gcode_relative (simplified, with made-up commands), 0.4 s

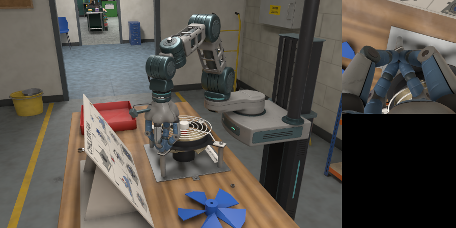R 534 301 124, 0 0 -100, -51 -86 0, 6, tips 0 -13 158, 12 0 157, 0 13 158, -13 0 157. Base. Camera 723 1159 597, -23 -90 -38, -97 25 -1

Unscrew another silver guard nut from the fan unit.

G91 G1 X-0.2 Y-0.2 Z-8.4 A-0.2 B-0.2 C29.8 S5.0
